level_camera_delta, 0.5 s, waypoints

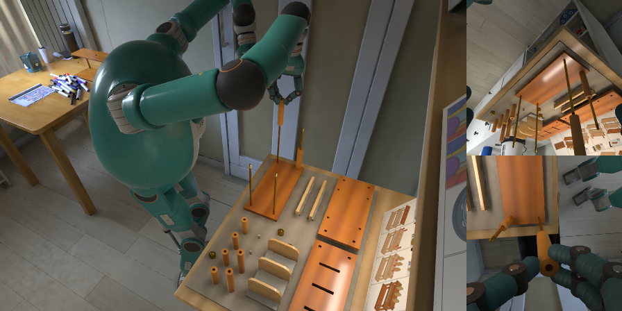R 126 474 787, -6 100 4, -88 -7 47, 6, tips 0 -11 144, 12 11 146, -12 13 146. L 44 503 900, 10 87 -49, 99 -3 16, 126, tips 0 75 145, 12 -74 147, -12 -74 147. Base. Camera 753, -3 66 75, 100 5 0

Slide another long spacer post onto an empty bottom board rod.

R500611500500500500494t500513494i500489496m500489496 L500500500500500500500 B500500500
